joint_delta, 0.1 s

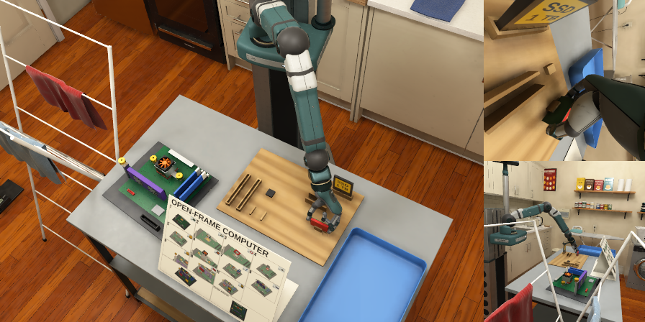R joints -35 62 81 0 -60, 630 376 39, 51 -28 -82, 16 96 -23, 42, tips 16 7 124, 14 84 125, 7 44 72. Torso joints 750. Base. Camera 1396 553 1547, -50 -28 -82, -37 93 -9

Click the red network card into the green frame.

R500501498504498485t502545489i505459489m500500496 B500500500
